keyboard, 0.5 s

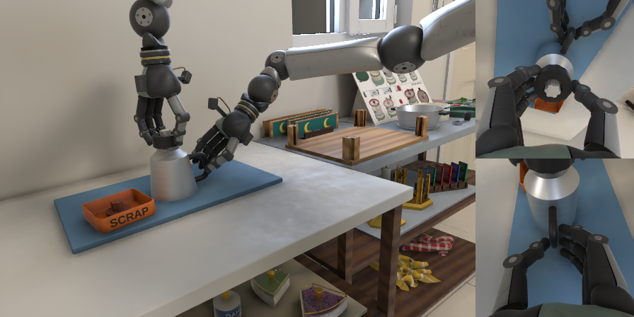R -91 238 743, -63 64 -43, -57 -1 82, 13, tips 0 -16 145, 23 15 146, 0 15 147, -23 15 146. L -163 152 692, 0 100 0, 80 0 -60, 53, tips 0 33 145, 23 -30 146, 0 -38 147, -23 -30 146. Base. Camera 293, -2 29 96, 100 8 0

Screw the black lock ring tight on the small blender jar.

R> thumb 0 -2 0 L> a1 w1 e54 x15 thumb 0 13 6 index 0 -5 1 middle 0 -5 1 ring 0 -4 1
